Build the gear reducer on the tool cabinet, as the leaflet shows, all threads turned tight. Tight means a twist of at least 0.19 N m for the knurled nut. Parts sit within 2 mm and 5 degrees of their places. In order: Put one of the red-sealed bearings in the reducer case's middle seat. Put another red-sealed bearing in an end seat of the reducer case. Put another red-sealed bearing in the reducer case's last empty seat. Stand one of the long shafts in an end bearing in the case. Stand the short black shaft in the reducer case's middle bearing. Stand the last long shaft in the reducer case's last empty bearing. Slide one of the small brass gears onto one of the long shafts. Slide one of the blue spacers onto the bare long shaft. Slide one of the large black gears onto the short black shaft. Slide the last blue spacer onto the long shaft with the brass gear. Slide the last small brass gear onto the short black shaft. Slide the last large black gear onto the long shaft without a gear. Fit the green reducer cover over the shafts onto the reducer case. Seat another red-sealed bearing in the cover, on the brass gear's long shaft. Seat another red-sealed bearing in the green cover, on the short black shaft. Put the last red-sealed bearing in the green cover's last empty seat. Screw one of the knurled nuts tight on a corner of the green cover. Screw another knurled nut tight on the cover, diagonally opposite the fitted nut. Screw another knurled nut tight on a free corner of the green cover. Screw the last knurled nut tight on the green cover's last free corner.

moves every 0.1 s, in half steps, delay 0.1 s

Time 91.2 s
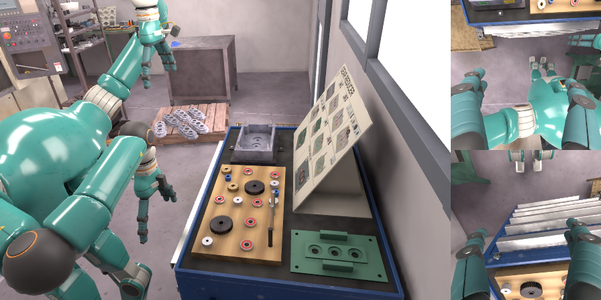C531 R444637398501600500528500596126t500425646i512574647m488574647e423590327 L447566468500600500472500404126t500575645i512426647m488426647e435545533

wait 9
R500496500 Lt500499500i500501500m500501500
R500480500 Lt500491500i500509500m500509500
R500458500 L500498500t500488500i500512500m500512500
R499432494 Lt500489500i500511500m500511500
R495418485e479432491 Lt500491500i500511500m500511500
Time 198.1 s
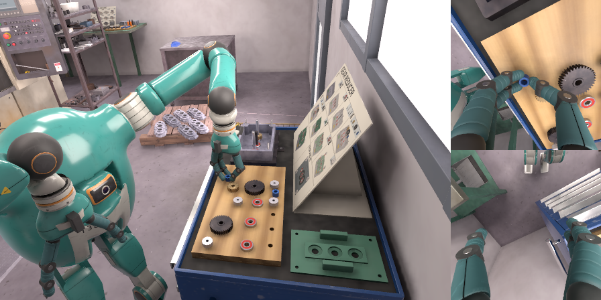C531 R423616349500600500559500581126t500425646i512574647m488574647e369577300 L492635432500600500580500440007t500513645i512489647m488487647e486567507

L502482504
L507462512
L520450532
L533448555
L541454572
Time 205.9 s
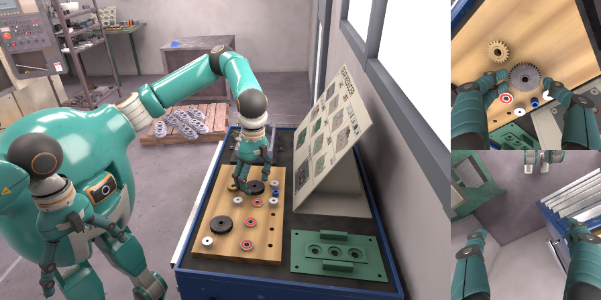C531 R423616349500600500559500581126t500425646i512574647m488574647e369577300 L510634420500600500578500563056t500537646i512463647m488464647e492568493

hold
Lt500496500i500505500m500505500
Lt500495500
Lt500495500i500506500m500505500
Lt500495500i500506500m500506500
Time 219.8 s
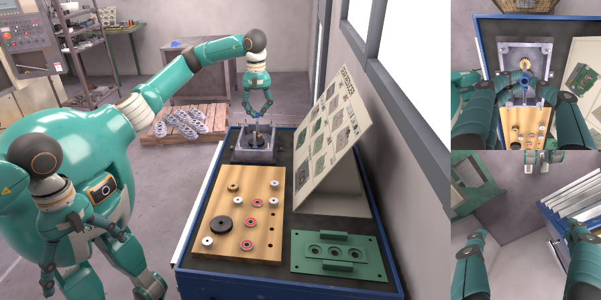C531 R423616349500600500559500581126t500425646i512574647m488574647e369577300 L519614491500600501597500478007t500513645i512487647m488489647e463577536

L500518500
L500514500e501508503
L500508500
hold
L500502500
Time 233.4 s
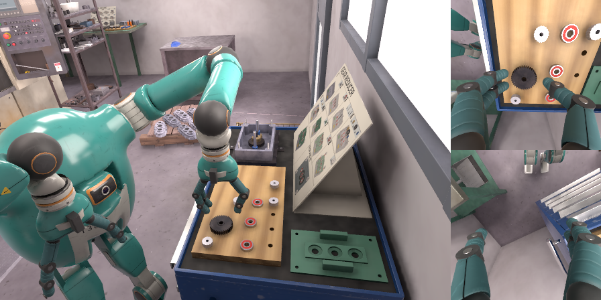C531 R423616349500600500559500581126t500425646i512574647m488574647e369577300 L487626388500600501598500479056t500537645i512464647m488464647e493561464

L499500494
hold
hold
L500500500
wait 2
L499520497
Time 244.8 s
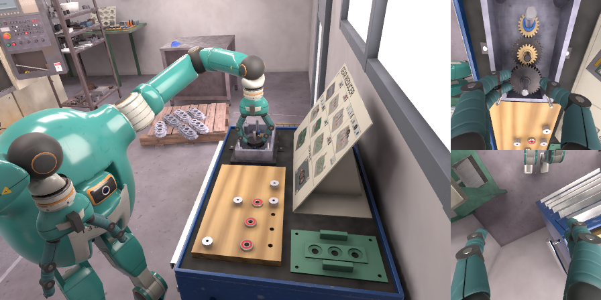C531 R423616349500600500559500581126t500425646i512574647m488574647e369577300 L514628472500600500598500481044t500531645i512470647m488470646e469575531

L498512499t500496499i500503499m500503499
Lt500501500i500499500m500499500
L500500500t500502500i500498500m500498500
Lt500502500i500498500m500498500
hold
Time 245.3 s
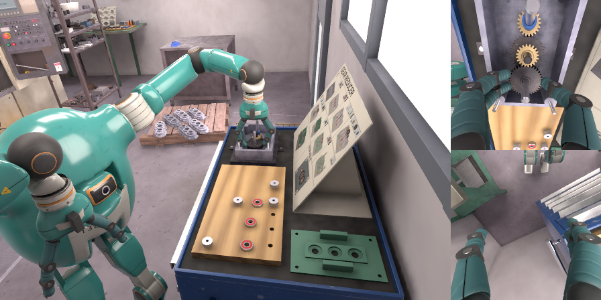C531 R423616349500600500559500581126t500425646i512574647m488574647e369577300 L514630471500600500598500481048t500534645i512468647m488468646e469576531

hold
hold
L501476498
L500450496t500504500i500496500m500495500
L505428484t500510500i500490500m500490500
L510418473m500490500
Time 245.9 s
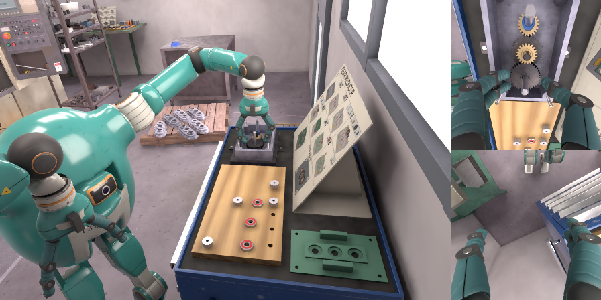C531 R423616349500600500559500581126t500425646i512574647m488574647e369577300 L514625471500600500598500481051t500535645i512466647m488467646e469575531

L508430472502500501500
L506452480
L504476491
hold
hold
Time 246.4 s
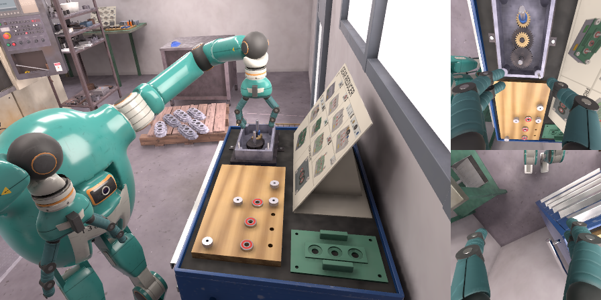C531 R423616349500600500559500581126t500425646i512574647m488574647e369577300 L516610465500600500598501482069t500544645i512457647m488457646e475571525

hold
hold
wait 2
L500502478503510499500t500508500i500492500m500492500
L498504451504520498500t500517500i500483500m500483500
L499506421507530497500t500518500i500482500m500482500
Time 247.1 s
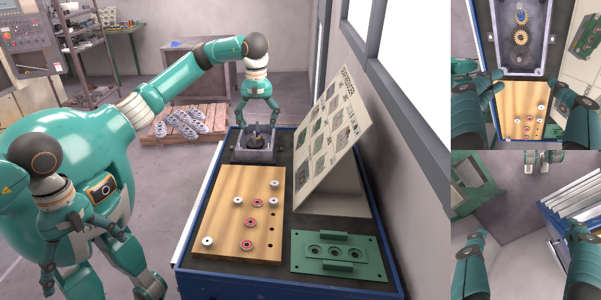C531 R423616349500600500559500581126t500425646i512574647m488574647e369577300 L516610462500600502597500477076t500548645i512454647m488454647e476571523

L499506402508538498500e545472427
L500506393509542497500e545472415
L500506390508544495500e541476410
L498510389506544494500e536480407
L498506389506544494500e529480404
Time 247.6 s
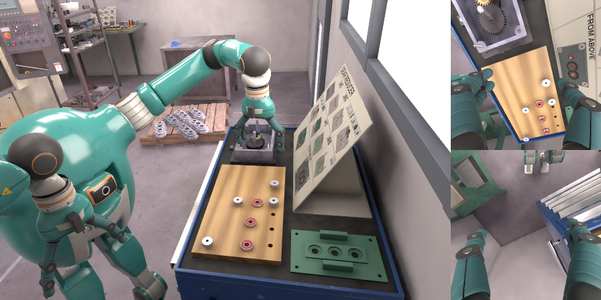C531 R423616349500600500559500581126t500425646i512574647m488574647e370577300 L516612435505600509582501443107t500563646i512439647m488439647e487565503

L500508390507544493500
L501508391505544492500
L504508391503544492500
L509512394504546491500
L514514394504546491500
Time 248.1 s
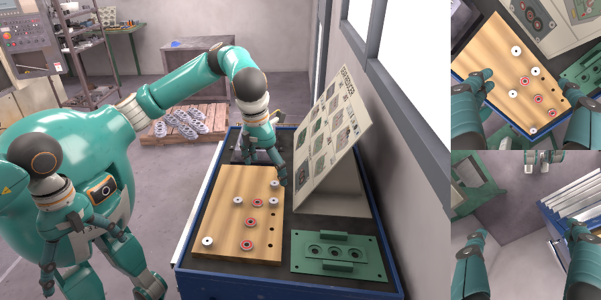C531 R423616349500600500559500581126t500425646i512574647m488574647e370577300 L516614405515598510552501414107t500563645i512439647m488438647e493562476

L521514394504546491500
L533516397502546489500
L545518405500546488500e491514418
L564522420499542490500
L580526435498538492500
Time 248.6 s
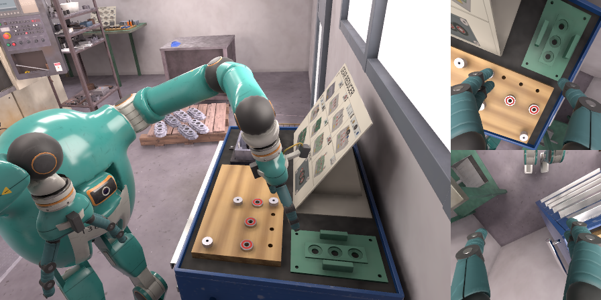C531 R423616349500600500559500581126t500425646i512574647m488574647e370577300 L525619378527596504511501401107t500563645i512439647m488438647e492565451

L589526448498536492500
L587526458498532492500
L570520469497524493500
L551514480499516494500
L527506491498508496500
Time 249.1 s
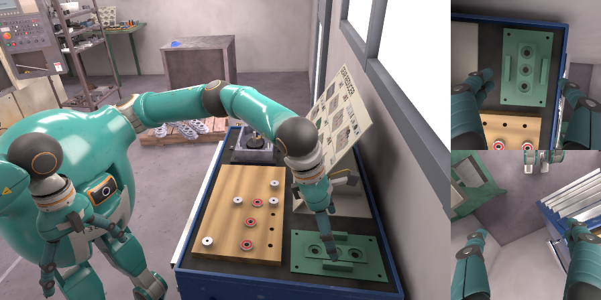C531 R423616349500600500559500581126t500425646i512574647m488574647e370577300 L545625365532594495483501402107t500563645i512439647m488438647e490575435

hold
L502498501
hold
hold
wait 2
L502516501
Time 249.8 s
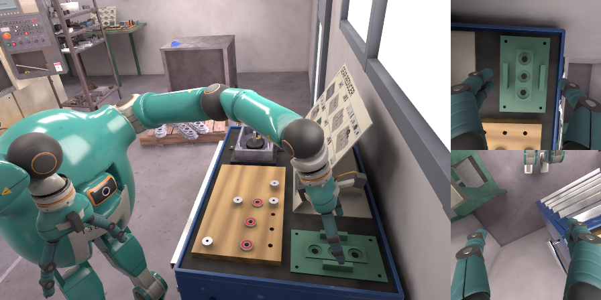C531 R423616349500600500559500581126t500425646i512574647m488574647e370577300 L547626365533594493480500402107t500563645i512439647m488438647e489577433

L503536502500498500500
L502548504
L502546504
L502538501
L500528500
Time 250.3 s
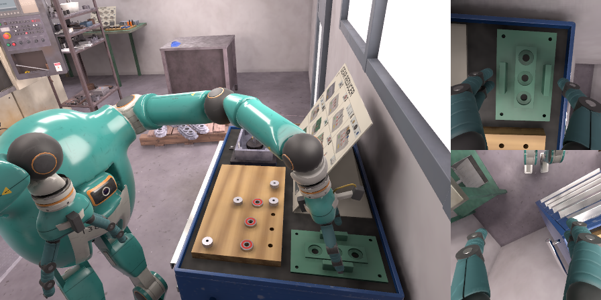C531 R423616349500600500559500581126t500425646i512574647m488574647e370577300 L548635365533594494481500402107t500563645i512439647m488438647e491581434

hold
L502504501
hold
L500500500t500494500i500504500m500505500
hold
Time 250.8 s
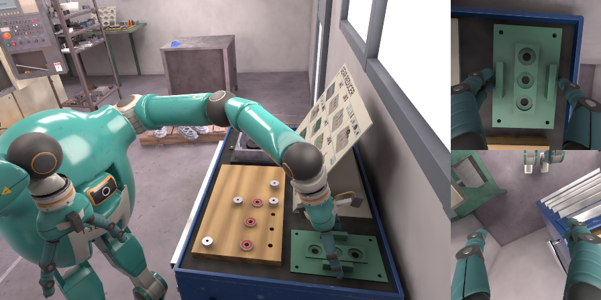C531 R423616349500600500559500581126t500425646i512574647m488574647e370577300 L548639365534594494481500402107t500563645i512439647m488438647e491582434

Li500504500m500505500
Li500504500m500505500
Lt500499500i500505500m500505500
Lt500498500m500501500
Lt500499500i500505500
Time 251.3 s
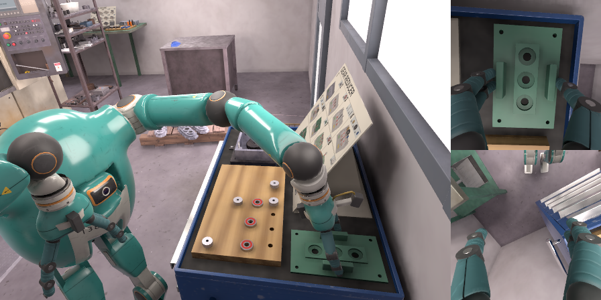C531 R423616349500600500559500581126t500425646i512574647m488574647e370577300 L548638366534594494481500402096t500557645i512444647m488444646e491582435

Lt500502500i500505500
Lt500495501m500506501
Lt500480501i500514501m500517501
Lt500466497i500524499m500526499
Lt500464496i500527498m500530498
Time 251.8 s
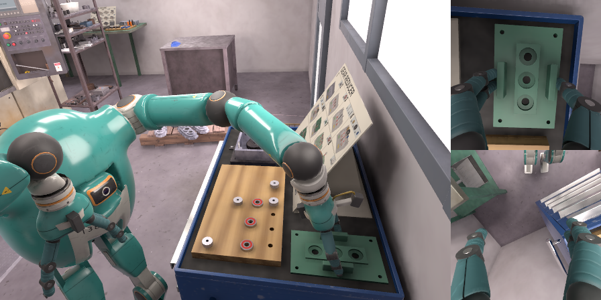C531 R423616349500600500559500581126t500425646i512574647m488574647e370577300 L548638365533594494481500402092t500556646i512448647m488445647e491582435

Lt500463495i500528498m500532498
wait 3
L497478501
L489456502500502500500
L462438507500508500500
L431438515500516500500
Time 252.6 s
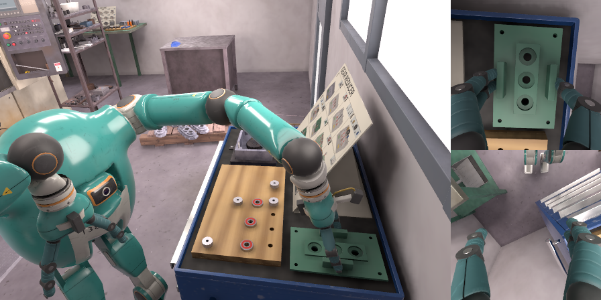C531 R423616349500600500559500581126t500425646i512574647m488574647e370577300 L547634365533594494481500402091t500555646i512448647m488444647e491580435

L410444521500520500500
L404454524500522500500
L406460532500526500500e504460567
L414462544500530500500e502460575
L434466562500534500500
